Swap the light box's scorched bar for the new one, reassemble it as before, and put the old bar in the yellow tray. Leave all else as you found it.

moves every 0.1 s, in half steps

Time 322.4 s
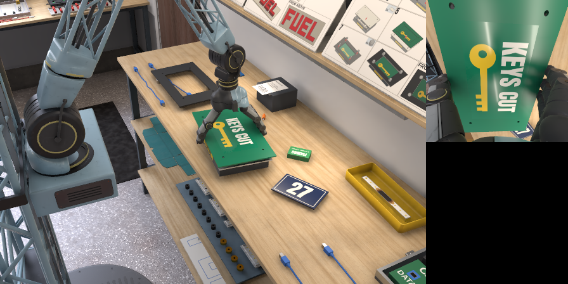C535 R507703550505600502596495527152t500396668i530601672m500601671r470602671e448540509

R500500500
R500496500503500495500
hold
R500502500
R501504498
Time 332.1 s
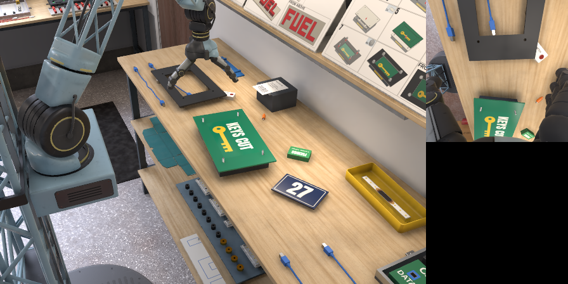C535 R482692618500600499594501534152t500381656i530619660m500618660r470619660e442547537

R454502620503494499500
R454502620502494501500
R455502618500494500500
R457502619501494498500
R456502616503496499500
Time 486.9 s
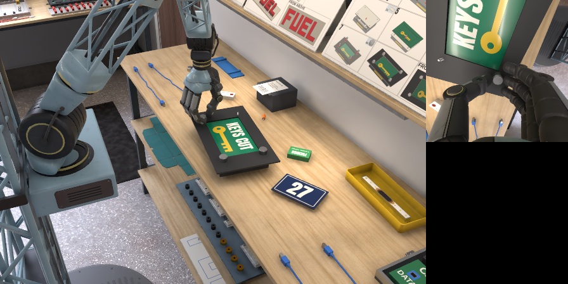C535 R484699575500600499416500446021t500480675i530520677m500524678r470520677e469551492

Rm500493498r500496499
R500500500500524500500t500509497i500496499m500491498r500496499
R499500497500564500500m500490497
R499500497500592500500i500497500
R498500499500600500500m500489497
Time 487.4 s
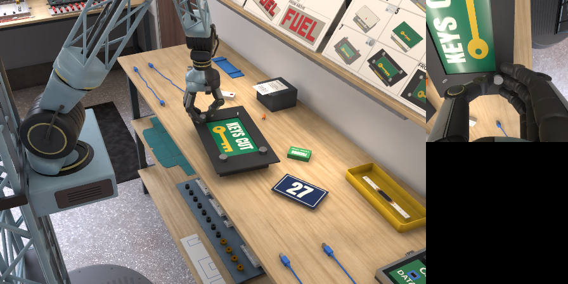C535 R484699574500600500401500485019t500481674i530516676m500524678r470515676e464547496

R498500499500600500500r500499500
R498500499500600500500
R498502499500600500500r500499500
R498502499500600500500
R499500502500600500500i500499500m500489497r500499500
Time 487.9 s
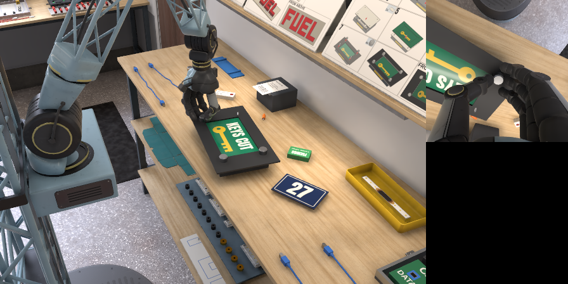C535 R484699574500600500437500578019t500481674i530514676m500524678r470514676e454542505

R499500502500598500500
R499502502500596500500
R499502502500596500500
R499502502500596500500
R499502502500596500500
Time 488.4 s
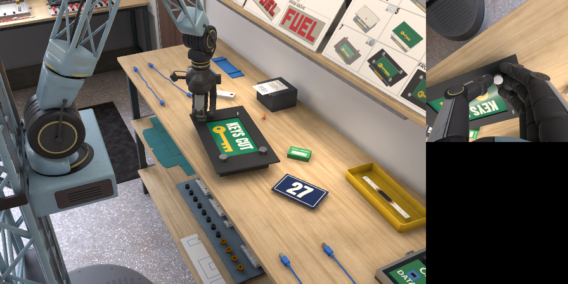C535 R483699574500600500524500597019t500481674i530514676m500523678r470514676e445539512

R501502503500596500500t500507498i500501500
R501502503500594500500r500501500e483498521
R501502503500594500500
R501502503500596500500m500491497
R501502503500596500500
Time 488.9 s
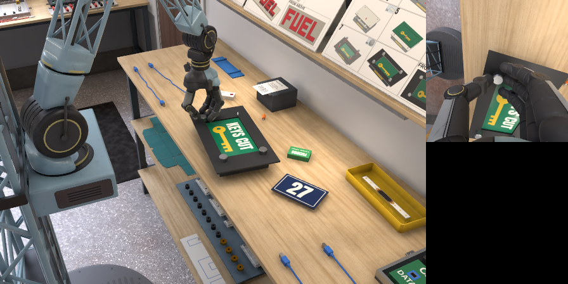C535 R483699574500600500587500549019t500481675i530514676m500523678r470514676e439538519

R502502501500596500500t500507498
R502502501500596500500
R502502501500596500500
R502502501498594499500
R502502501498594499500
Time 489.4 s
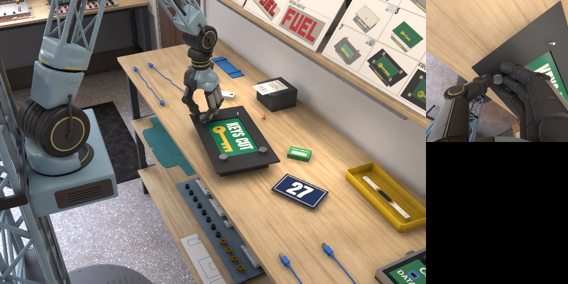C535 R483699575500600500588500453019t500481675i530514676m500523678r470515676e433538525

R502504501500596500500m500491498
R503502499500596500500
R503502499499596502500t500506498r500500501
R502504501499596502500i500501500
R503504499498596499500t500505498r500501500
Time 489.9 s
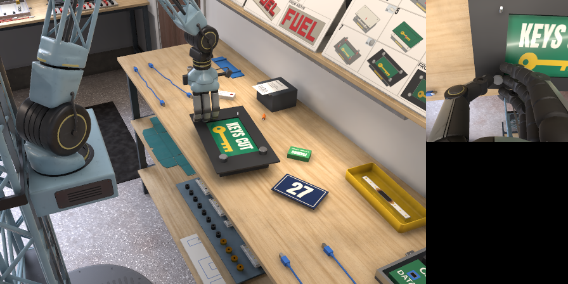C535 R484699575499600500517501401019t500481675i530515676m500523679r470515677e427539531

R501504498498588499500t500504499m500492498r500501500
R498504499500554500500t500503499i500501501
R498504499500520500500
hold
Rm500491497
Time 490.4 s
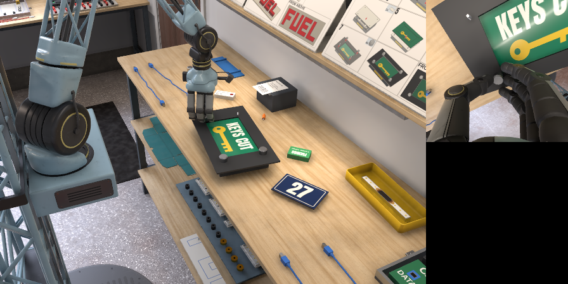C535 R484699575500600500482500402019t500481675i530516677m500523679r470515677e424539535

Rt500502500m500493498
R498504499500494500500t500501500m500498499
R498504499500488500500t500499500m500501500
R500504500497478501500i500501500r500501500
R498504499497464501500t500499500i500502500m500501500r500502500
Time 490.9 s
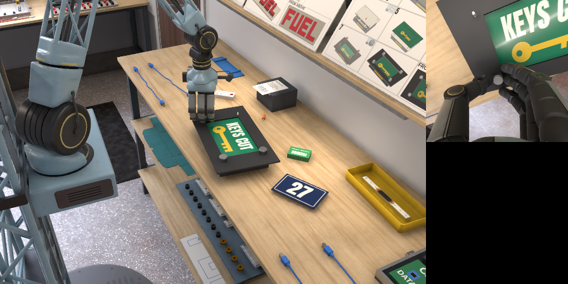C535 R484699575500600500494500400022t500480675i530516677m500525679r470516677e424539535

R497504501500438500500t500498500m500501500r500502500
R498502499500414500500t500496500i500504500m500503500r500504500
R499500497500404500500t500493500i500507500m500505499r500507500
R498500499500402500500t500492500i500507500m500503499r500507501
R498498499502402501500t500495500m500500499r500506501
